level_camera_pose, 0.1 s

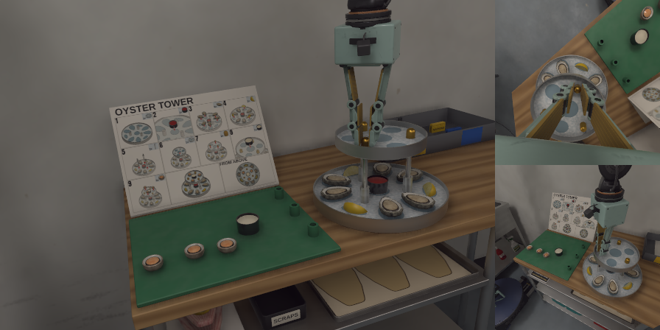R 241 308 871, 1 100 0, -88 0 48, 19. Base. Camera 505, -3 38 92, 100 9 0
R560577468501600500412500548019 B500500500

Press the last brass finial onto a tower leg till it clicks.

R560580468500600500412500548000
